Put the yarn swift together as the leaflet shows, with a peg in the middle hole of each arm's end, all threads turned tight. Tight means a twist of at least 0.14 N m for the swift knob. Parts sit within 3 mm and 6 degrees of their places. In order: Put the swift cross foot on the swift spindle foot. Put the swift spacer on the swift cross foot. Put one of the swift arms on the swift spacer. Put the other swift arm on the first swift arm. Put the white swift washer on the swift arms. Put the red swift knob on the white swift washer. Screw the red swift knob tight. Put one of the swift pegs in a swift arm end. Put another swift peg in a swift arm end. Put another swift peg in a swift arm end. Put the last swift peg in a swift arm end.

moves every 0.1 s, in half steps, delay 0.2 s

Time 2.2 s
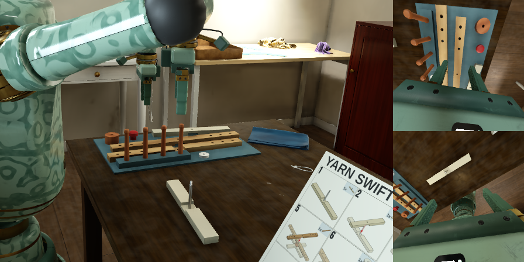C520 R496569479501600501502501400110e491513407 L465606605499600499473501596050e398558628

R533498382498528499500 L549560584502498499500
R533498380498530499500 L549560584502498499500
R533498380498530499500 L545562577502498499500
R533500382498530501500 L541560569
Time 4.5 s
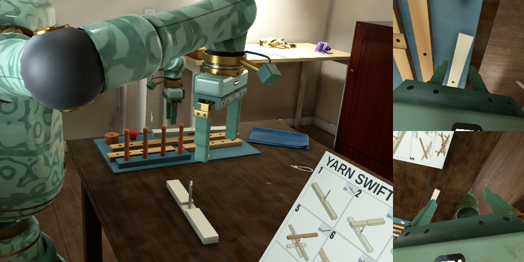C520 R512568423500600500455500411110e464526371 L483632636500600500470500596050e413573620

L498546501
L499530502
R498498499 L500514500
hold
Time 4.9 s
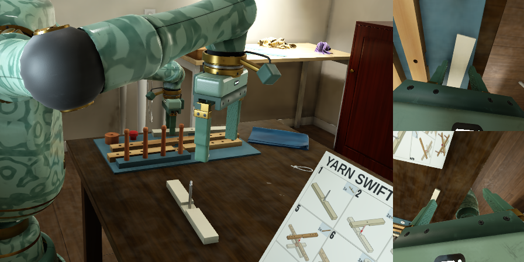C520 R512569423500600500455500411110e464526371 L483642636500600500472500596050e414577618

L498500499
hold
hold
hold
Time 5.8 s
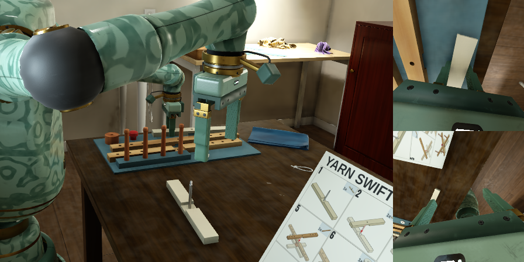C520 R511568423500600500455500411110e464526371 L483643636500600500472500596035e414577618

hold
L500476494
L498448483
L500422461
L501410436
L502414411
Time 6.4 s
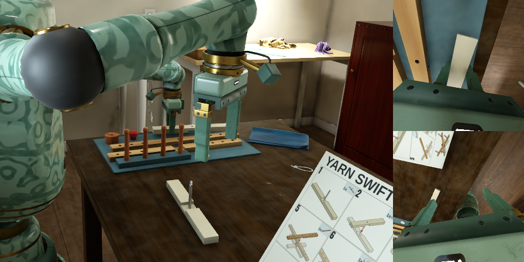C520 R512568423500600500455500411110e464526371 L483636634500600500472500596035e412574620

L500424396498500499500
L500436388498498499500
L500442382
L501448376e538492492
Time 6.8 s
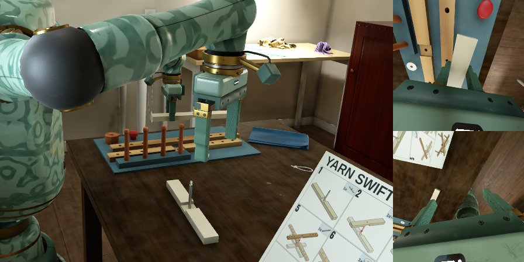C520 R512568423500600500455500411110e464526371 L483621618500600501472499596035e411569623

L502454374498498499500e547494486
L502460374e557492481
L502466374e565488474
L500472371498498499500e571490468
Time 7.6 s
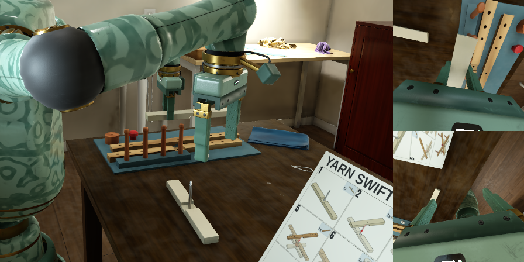C520 R511568423500600500455500411110e464526371 L483604562500600500468500595035e438564612

L499506369e572504420
L500516371e566512412
L500524373499498498500e557518406
L501530376e546524401
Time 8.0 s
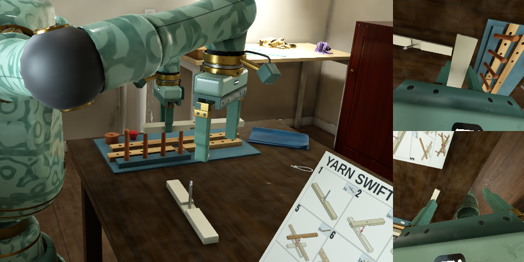C520 R511568423500600500455500411110e464526371 L483605534500600501467499594035e453565595

L499536375e535530396
L499546384498500499500e522538396
L499550398e509542407
L500546425
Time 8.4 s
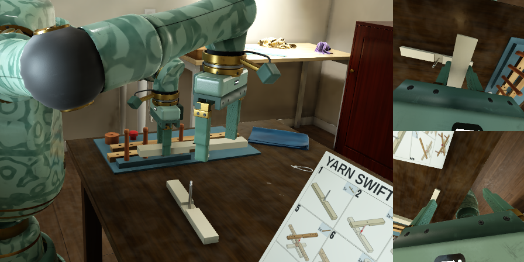C520 R512568423500600500455500411110e464526371 L484612508500600501466499594035e462570573

L501534452
L500518477499498498500
hold
hold
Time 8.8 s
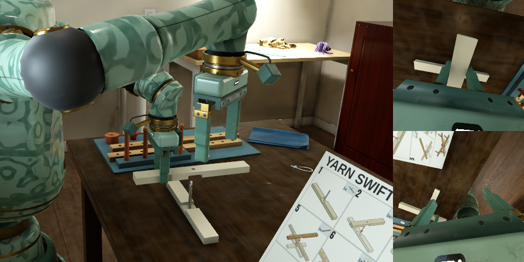C520 R512568423500600500455500411110e464526371 L484621494500600500466499594035e461576562

hold
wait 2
L498500501
hold
hold
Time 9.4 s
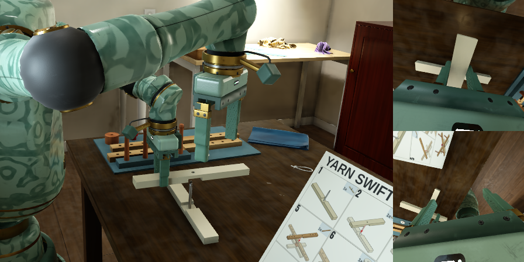C520 R512568423500600500455500411110e464526371 L484621494500600500465500594035e461576562

hold
L500502500
L498506501
L498508501
L498510501501502498500
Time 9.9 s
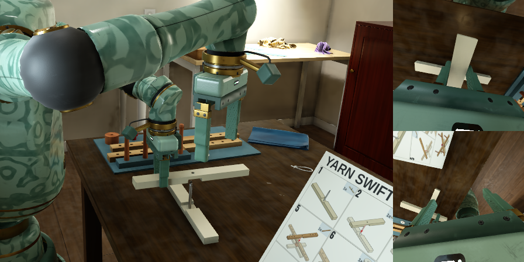C520 R512568423500600500455500411110e464526371 L484622494500600500465500594035e461576562

L499510502
L499510504
L499510502
L498510499
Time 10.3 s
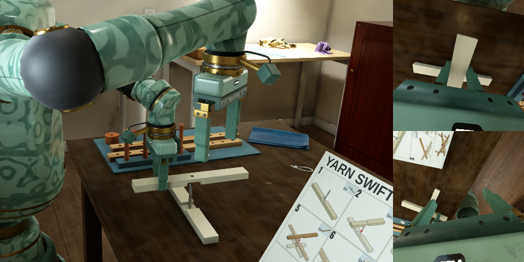C520 R512568423500600500455500411110e464526371 L483625494500600500466500594035e460578562

L498510499
L498510499
L499508502
L500506500
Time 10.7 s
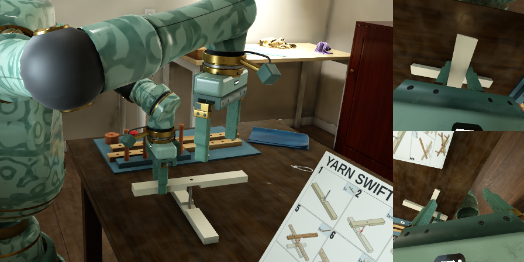C520 R512568423500600500455500411110e464526371 L483627494500600500466500594035e459580562

L500506500
L498504499
L498498499
hold
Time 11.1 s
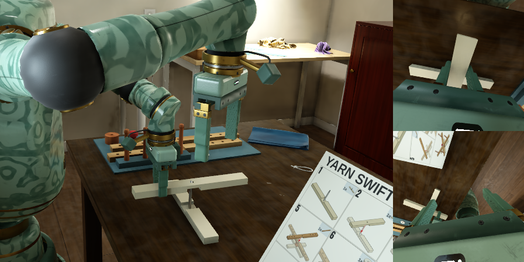C520 R511568423500600500455500411110e464526371 L483629494501600500466500594035e459581562

hold
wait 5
L500496500
L500496500500500500500
hold
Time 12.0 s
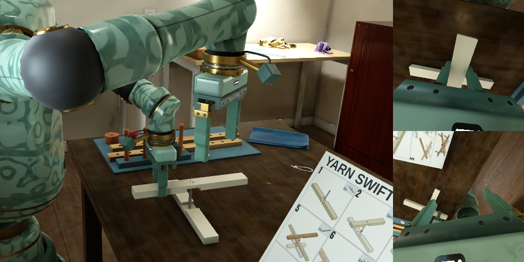C520 R512568423500600500455500411110e464526371 L483628494501600500466500594035e459580562

L501500498
L501502498
L500504500
L500498500
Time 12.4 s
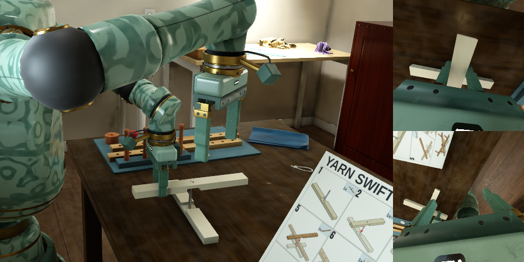C520 R512568423500600500455500411110e464526371 L483628494500600500466500594035e459580562

hold
hold
hold
hold
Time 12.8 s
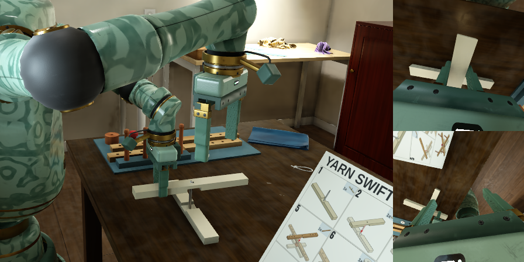C520 R512568423500600500455500411110e464526371 L484628494500600500466500594035e459580562

hold
hold
L499498502
L499496502
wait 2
L500500500500498500500
L500502500
L500504500
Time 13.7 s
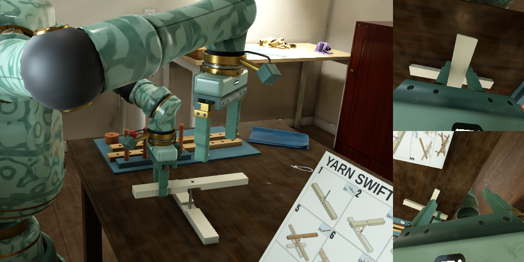C520 R512568423500600500455500411110e464526371 L484628494500600500465500594035e459580562

L500504500
L500498500500500500500
hold
hold
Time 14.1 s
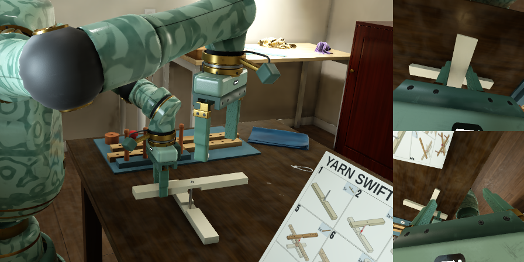C520 R511568423500600500455500411110e464526371 L484629494501600500465500594035e459580562

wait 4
L500496500
hold
hold
hold
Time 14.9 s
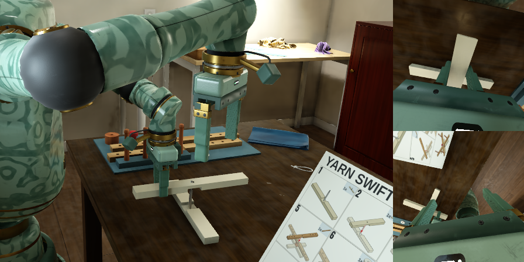C520 R512568423500600500455500411110e464526371 L484628494500600500465500594035e459580562

L500500500
L500502500
L500504500
L500506500500502500500
L500498500500500500500
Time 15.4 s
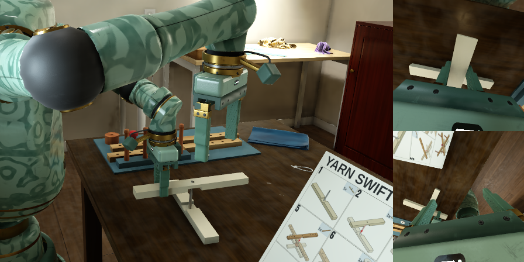C520 R511568423500600500455500411110e464526371 L484628494501600500465500594035e459580562

hold
hold
hold
hold
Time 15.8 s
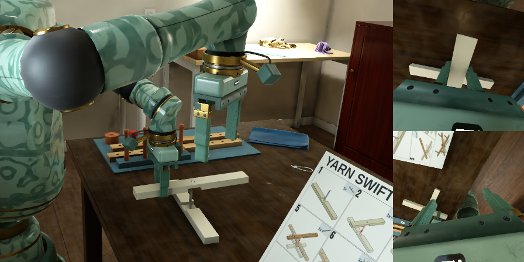C520 R512568423500600500455500411110e464526371 L484628494500600500465500594035e459580561

hold
L498498499500502500500
L498496499
L500496500
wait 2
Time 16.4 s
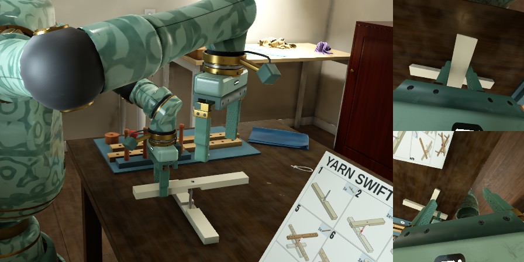C520 R512568423500600500455500411110e464526371 L484628494500600500466500594035e459580562

L500502500
L500504500
L500506500
L500498500
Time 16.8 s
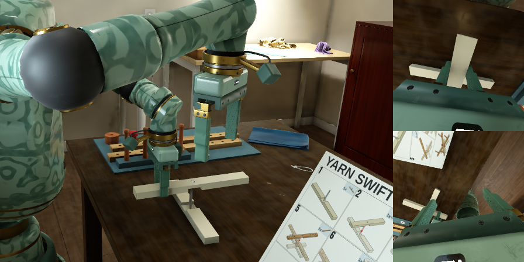C520 R511568423500600500455500411110e464526371 L484629494500600500465500594035e459580561

hold
L500498500
hold
hold
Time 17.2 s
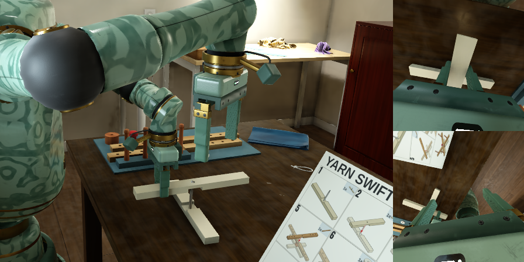C520 R512568423500600500455500411110e464526371 L484629494500600500466500594035e459580561

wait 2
L498496499
hold
L500496500
L502498501
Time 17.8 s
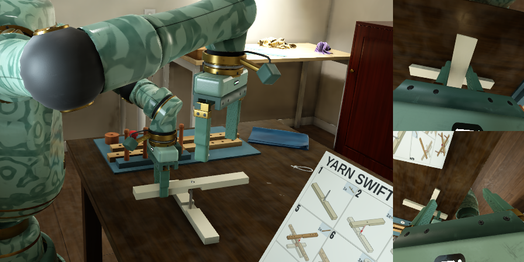C520 R512568423500600500455500411110e464526371 L484628494500600500466500594035e459580561

L502500501
L500502500
L498504499
L498504499
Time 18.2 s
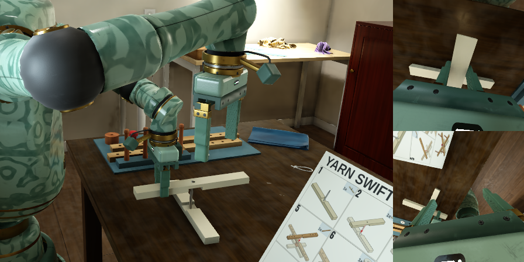C520 R512568423500600500455500411110e464526371 L484629494500600500466500594035e459580561

L500498500
hold
hold
hold
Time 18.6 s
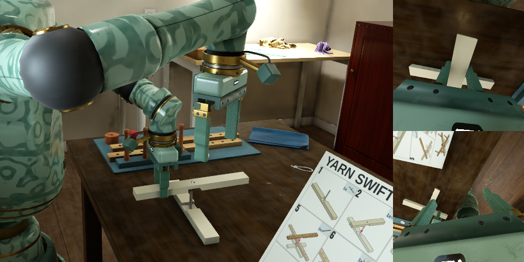C520 R511568423500600500455500411110e464526371 L484629494500600500466500594035e459580561

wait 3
L498496499
hold
L500496500
L502498501
L500500500
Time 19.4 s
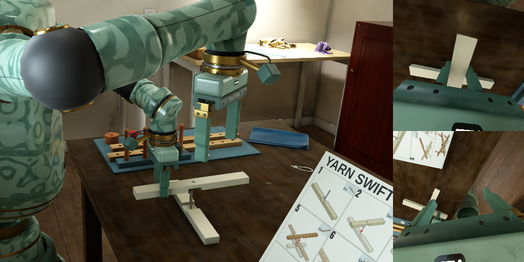C520 R512568423500600500455500411110e464526371 L484628494500600500466500594035e459580561

L500504500
L500506500
L500498500
hold
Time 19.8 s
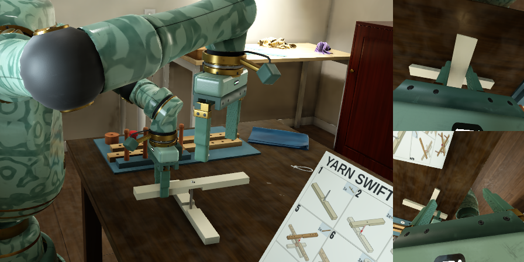C520 R511568423500600500455500411110e464526371 L485629494500600500465500594035e459580561

hold
hold
hold
hold
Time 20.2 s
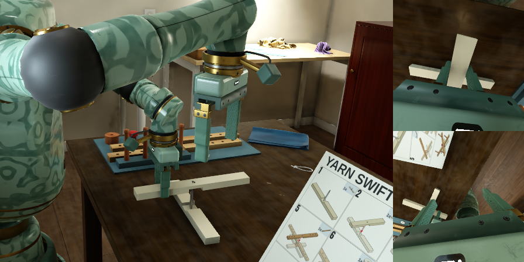C520 R511568423500600500455500411110e464526371 L484629494500600500466500594035e459580561

hold
L498498501
L498496501
L500496500
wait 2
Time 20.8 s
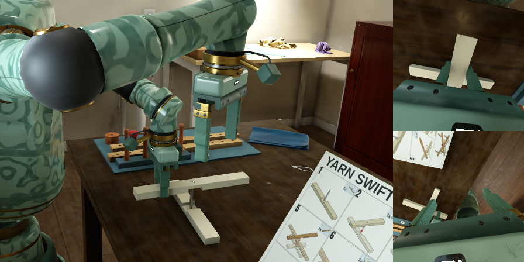C520 R512568423500600500455500411110e464526371 L484628494500600500466500594035e459580561

L500502500
L500504500
L500504500
L500498500
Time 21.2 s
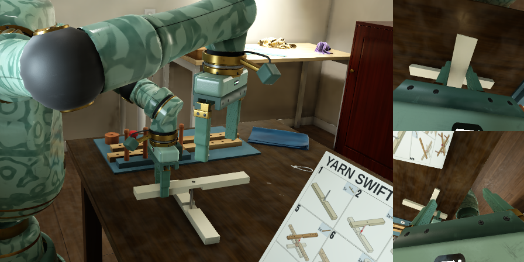C520 R511568423500600500455500411110e464526371 L485629494500600500466500594035e459580561

hold
hold
hold
hold
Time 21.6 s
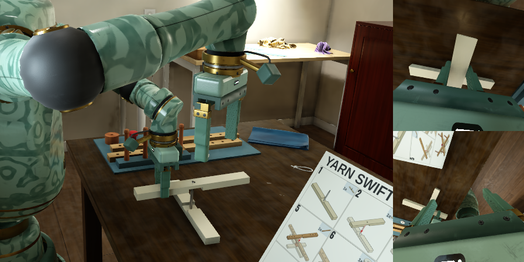C520 R511568423500600500455500411110e464526371 L485629494500600500466500594035e459580561

hold
L498496499
hold
L496496499
L494498498
hold
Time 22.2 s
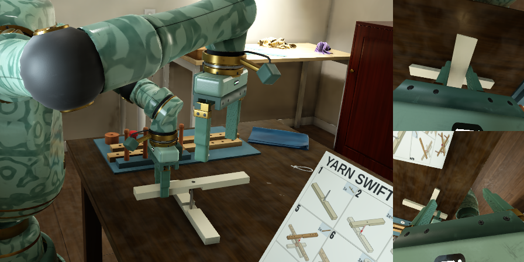C520 R512568423500600500455500411110e464526371 L484628494500600500466500594035e459579561

hold
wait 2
L498502501
L498504501
L498504499
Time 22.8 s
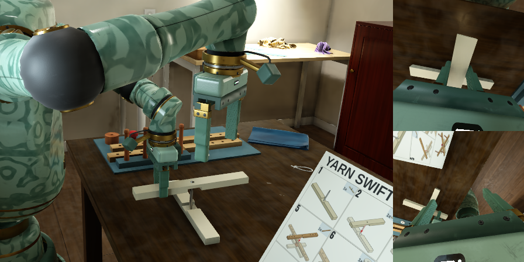C520 R512568423500600500455500411110e464526371 L484629493500600500466500594035e459580561

L500504500
L500504500
hold
L498500499
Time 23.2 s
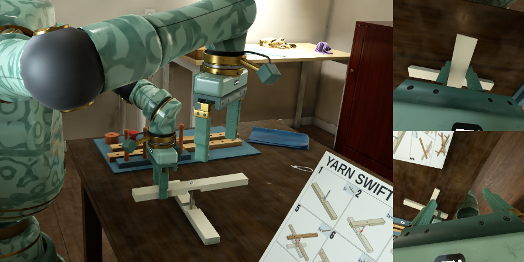C520 R512568423500600500455500411110e464526371 L484630494500600500466500594035e459580561

hold
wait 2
L500520500
L499540502
L498552501
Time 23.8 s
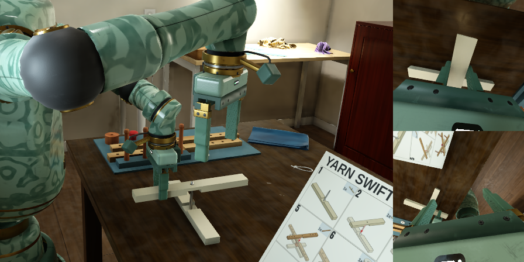C520 R512568423500600500455500411110e464526371 L484632493500600500466500594035e458581561

L499552502
L500546500
L500534500
L498516499
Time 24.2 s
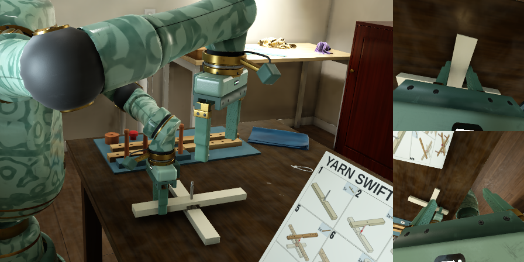C520 R512568423500600500455500411110e464526371 L484643494500600500466500594035e454587560

hold
hold
L500502500501500498529
hold
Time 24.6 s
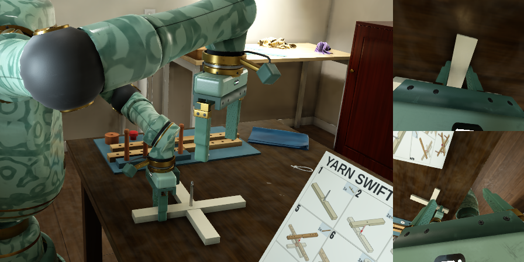C520 R512568423500600500455500411110e464526371 L484645494500600500466500594035e454588559

hold
L498498499500500500500
hold
hold
hold
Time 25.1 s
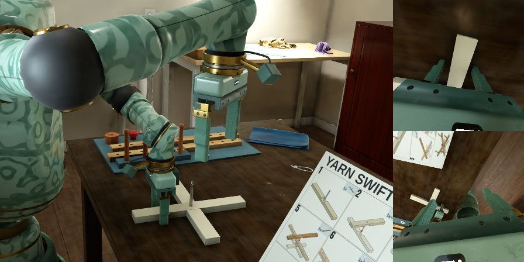C520 R512568423500600500455500411110e464526371 L483645493500600500466500594064e454588559

L504478509
L509454521
L517432542
L527422561e516460554
L533424582
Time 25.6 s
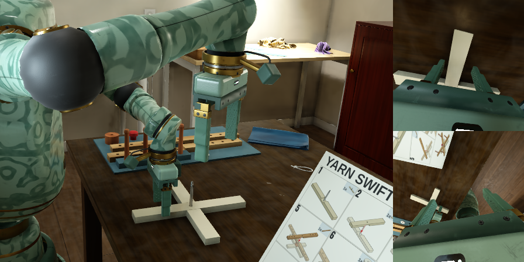C520 R512568423500600500455500411110e464526371 L485637498501600500466500594064e456584564

L534430594
L531436604
L528442607
L523446610500498500500e479464575
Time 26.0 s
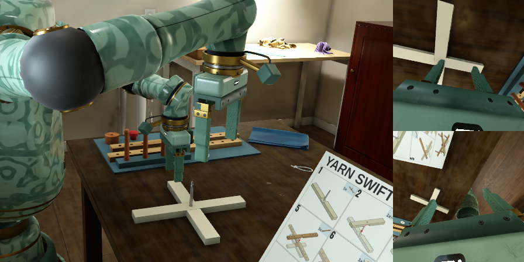C520 R512568423500600500455500411110e464526371 L493622517501600500466500594064e457574580

L517448612e471468575
L507454616501498502500e465468575
L499460618e457470573
L486466619502498501500e446476574
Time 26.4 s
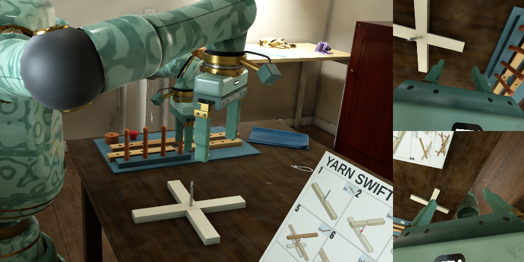C520 R511568423500600500455500411110e464526371 L496611541501600500465501594064e451567597

L474474617e434480573
L458484615e422486572
L446494614499498502500e410490569
L432506604e402494562
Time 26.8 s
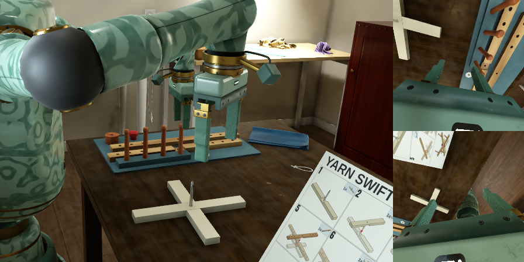C520 R512568423500600500455500411110e464526371 L493606563501600500464500593064e442564608

L421514597502498501500e393494556
L411524588502498501500
L406532578
L402538568501498502500
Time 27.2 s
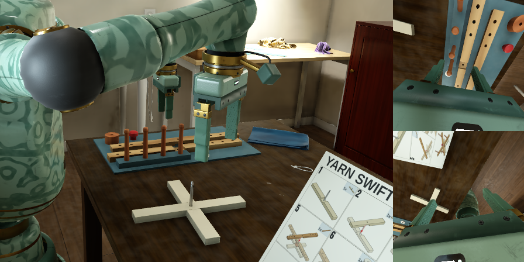C520 R511568423500600500455500411110e464526371 L475608586501600500462501593064e414562625

L400542562
L398544553
L397548548
L401552541
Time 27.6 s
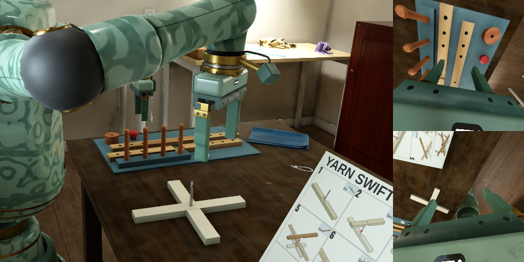C520 R511568423500600500455500411110e464526371 L454617599500600500462500592064e389553630

L412552534
L433544523
L457530513
L478514506
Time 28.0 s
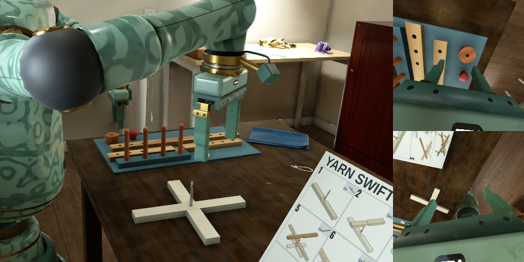C520 R511568423500600500455500411110e464526371 L436628607500600500462500592064e376539629

hold
L498500499
hold
L500504500
L499522504500498500500
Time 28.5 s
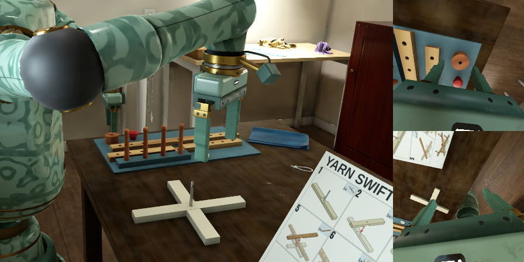C520 R511568423500600500455500411110e464526371 L433630608500600500461500592064e375538629

L498542508
L498548508
L499542504
L498524501
